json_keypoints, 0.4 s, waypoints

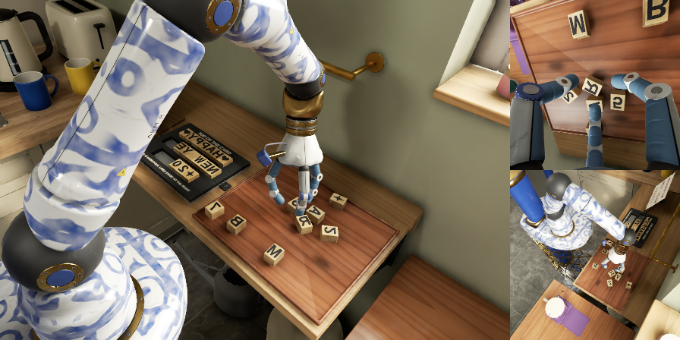R 468 -76 79, -21 -23 -95, 60 74 -31, 48, tips 0 -32 147, 28 16 146, -27 16 146. Base. Camera 20 -359 605, 57 51 -65, 69 -72 4
{"arm": {"points": [492.3, -47.9, 193.1, 447.4, -101.0, 89.5, 488.1, -50.5, 68.4], "thumb": [0.0, -32.1, 146.6], "index": [28.0, 16.4, 146.3], "middle": [-27.4, 15.9, 146.3]}, "base": [0.0, 0.0, 0.000]}

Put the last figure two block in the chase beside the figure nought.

{"arm": {"points": [517.9, -129.1, 177.3, 462.8, -175.5, 75.5, 511.8, -133.7, 52.8], "thumb": [0.0, -32.5, 146.3], "index": [28.1, 16.4, 146.2], "middle": [-27.4, 16.3, 146.0]}, "base": [0.0, -0.1, 0.000]}
